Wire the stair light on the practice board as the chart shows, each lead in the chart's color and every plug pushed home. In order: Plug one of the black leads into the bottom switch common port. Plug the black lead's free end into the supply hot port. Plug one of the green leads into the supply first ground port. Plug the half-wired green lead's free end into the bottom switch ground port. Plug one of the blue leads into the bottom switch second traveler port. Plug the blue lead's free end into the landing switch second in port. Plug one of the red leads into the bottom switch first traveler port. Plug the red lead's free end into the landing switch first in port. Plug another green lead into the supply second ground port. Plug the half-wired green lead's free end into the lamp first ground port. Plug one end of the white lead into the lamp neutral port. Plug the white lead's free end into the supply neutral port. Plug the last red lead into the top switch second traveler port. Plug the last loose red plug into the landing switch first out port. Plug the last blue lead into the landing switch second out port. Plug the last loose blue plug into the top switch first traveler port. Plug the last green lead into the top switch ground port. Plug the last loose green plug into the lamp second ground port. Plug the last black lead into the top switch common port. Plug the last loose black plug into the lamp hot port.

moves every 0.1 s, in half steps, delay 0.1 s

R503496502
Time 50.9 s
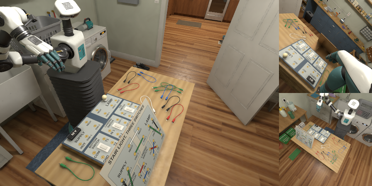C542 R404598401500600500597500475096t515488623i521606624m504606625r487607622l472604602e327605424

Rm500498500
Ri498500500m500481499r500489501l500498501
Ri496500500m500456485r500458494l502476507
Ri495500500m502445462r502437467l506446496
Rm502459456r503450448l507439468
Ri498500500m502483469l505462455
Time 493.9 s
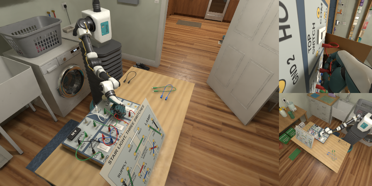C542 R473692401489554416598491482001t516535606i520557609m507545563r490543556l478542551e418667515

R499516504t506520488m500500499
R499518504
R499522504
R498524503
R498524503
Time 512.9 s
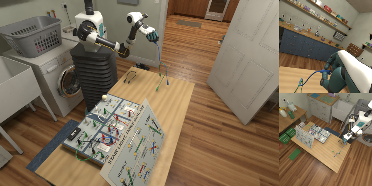C542 R531615507546587483557457430001t518535607i519558609m507545563r490543556l478542551e473654553

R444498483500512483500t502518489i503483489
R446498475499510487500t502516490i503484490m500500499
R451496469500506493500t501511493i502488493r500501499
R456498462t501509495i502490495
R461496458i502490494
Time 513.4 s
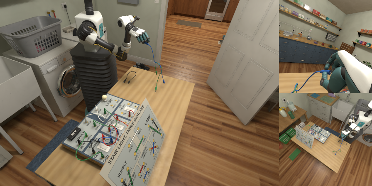C542 R517615500555581478545450426001t518535607i519558609m507545562r490543555l478542551e469662552

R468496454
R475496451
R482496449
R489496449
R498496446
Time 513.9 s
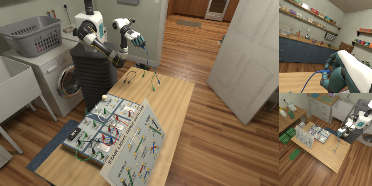C542 R511615486554581478545450426002t518535607i519558609m507545562r490544555l478542550e465665528

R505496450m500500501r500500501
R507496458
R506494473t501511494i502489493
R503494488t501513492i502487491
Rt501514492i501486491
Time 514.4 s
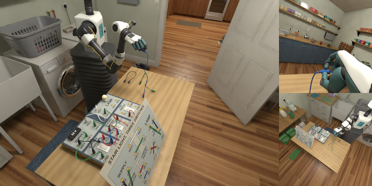C542 R513615474554581479545451426001t518535607i521557609m507545563r490544556l478542551e457665507

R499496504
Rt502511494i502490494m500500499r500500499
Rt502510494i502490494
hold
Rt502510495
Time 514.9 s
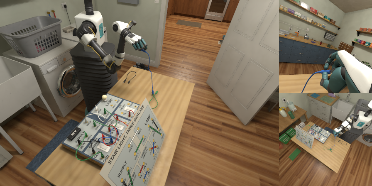C542 R513615474554581479545450426001t518535607i520557609m507545562r490544555l478542550e456665506

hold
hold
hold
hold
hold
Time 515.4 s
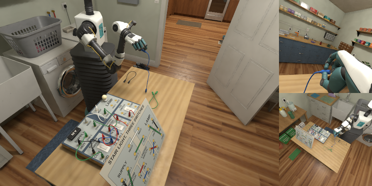C542 R513615474554581478545450426001t518535607i520557609m507545562r490544555l478542550e456665506

hold
R504496515498496499500
R511496527498490499500
R518496541500484500500
R525498551500478500500
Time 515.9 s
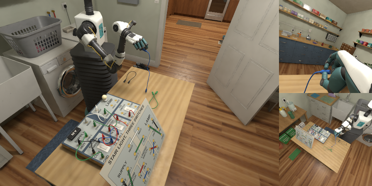C542 R515615477555581481548450428001t518535607i520557609m507545562r490544555l478542550e457665509

R532498566500472500500
R537500576500470500500
R538500582500470500500
R538502582501470498500
R535506577501472498500
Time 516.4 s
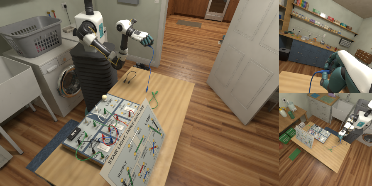C542 R524616496558581496565450443001t518535607i520557609m507545562r490544555l478542550e464665524

R530512566500478500500
R523518555500482500500
R518524541500486500500
R509534526500490500500
R500542510502494501500
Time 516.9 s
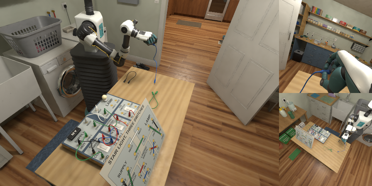C542 R531622511558581506574450455001t518535607i520557609m507545562r490544555l478542550e465667538

R490548493503498502500
R484554481502500504500
R480562472503498507500
R477568467505498511500
R473572462507498515500
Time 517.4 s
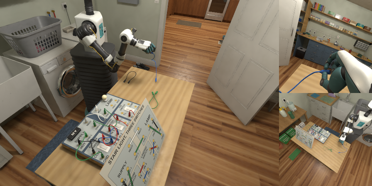C542 R528637506554584509577455456002t518535607i520557609m507545562r490544555l478542550e453678531

R472576459507498515500
R472576459508498517500
R472578459508498517500
R472578459508498517500t502511494i500489493m500500501
R472578459509498518500t502510495i500490494r499500500
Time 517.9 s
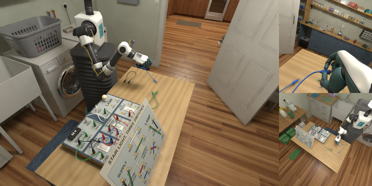C542 R521659495540590516584470455002t518535607i520557609m507545562r490544555l478542550e430683506

R472576459509498518500t503511495
R472574459508498517500t501510495i502491495
R471572461508498517500
R472570464508500517500
R473568465505500513500
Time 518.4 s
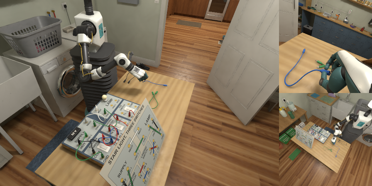C542 R513680484524594524588489455002t520535607i519557609m507545563r489543555l478542550e408675487

R475564466504498512500
R477560467503498509500
R478558468503500507500
R480550472502500504500
R481544475501500503500
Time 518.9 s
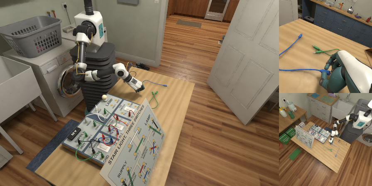C542 R506698474515595528589499455002t520535607i519557609m507545563r489543555l478542550e398670481

R484536477
R486530481
R489522485
R492516490
R496510492
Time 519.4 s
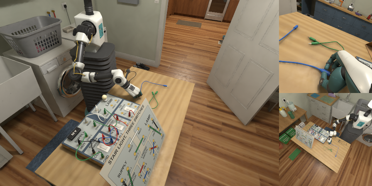C542 R502707468515595528589499455002t520535607i519557609m507545563r489543555l478542550e393667480

R496506495t499510495i502490494
Rt499511494i502489493
Rt499513493i502488492
Rt499515492i502486491
Rt500517490i503484489
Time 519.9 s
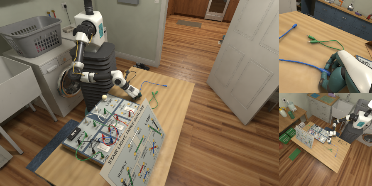C542 R502708467515595528589499455002t520534607i519557608m507545563r489543555l478542550e393667479

Rt500514492i502487492
Rt500505498i500495498
Rt500499500i499501501
Rt500497500i500504501
Rt500495500i499506500
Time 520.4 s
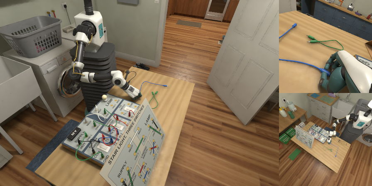C542 R502708467515595528589499455002t520534607i519557608m507545563r489543555l478542550e393667479

Rt499493501i499508500m500499505r500498504l501498503
Rt498497499i499504499m500499506r500499503l500499503
Rt498500499m500500506r500498506l501498506
Rm500500506r500499503l500499503
Rm500499505l501498503
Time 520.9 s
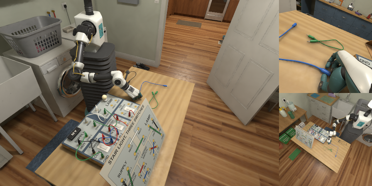C542 R502709467515595528589499455010t518529607i518564608m507544569r490541561l478540555e393667479

Rr500500502l501499503
hold
R501496503m500500501r500500502
R501486503r500500502l500500501
R501476503499500502500
R501468506492500504500r500500502
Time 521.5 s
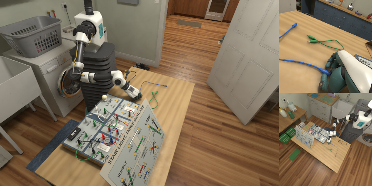C542 R502708467515595528589499455009t518529607i518565608m507543574r490541564l479539559e393666479

R503466509484500509500
R503478517473502515500r500499501
R504490522461502522500
R506498526456502526500
R508504527452504528500
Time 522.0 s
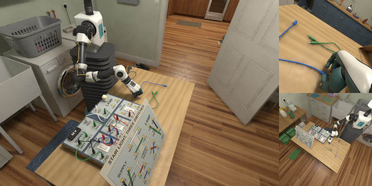C542 R502702469505600509589500454009t518529607i518565608m507543574r490540566l478539559e400675487

R507510529451504529500
R506510531448504530500
R504510529447504532500
R502510528447502532500
R503508524458500527500
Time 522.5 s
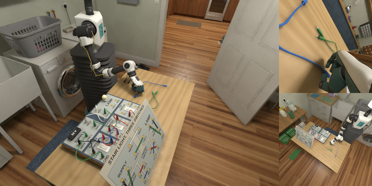C542 R502704474480592465587500451009t518529607i518565608m507543574r490540566l478539559e422692524

R502506518468500519500
R500504510480500511500
R499502504
hold
hold
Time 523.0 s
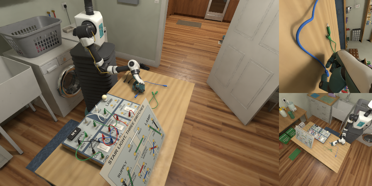C542 R503706477467576444587501450009t518529607i518565608m507543574r490540566l478539559e426693538

hold
hold
R493494478501502498500
R489492456502504497500
R489496452503502495500
R492504466
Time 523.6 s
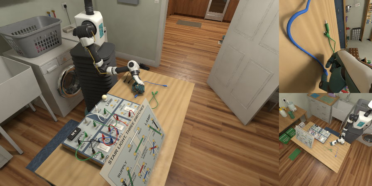C542 R501705472467577445586500449009t518529607i518565608m507543574r490540566l478539559e426693533

R494512484501500498500
R497518498
R498512503
hold
R499502502
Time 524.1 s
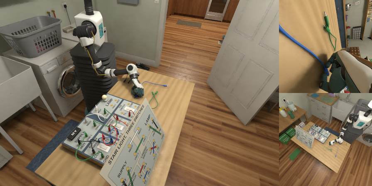C542 R501708467469578446586499449009t517530606i518565608m507543574r490540566l478539559e423693528

hold
Rt501505500i501495500
hold
hold
Rt500502500i500496500
Ri500496501
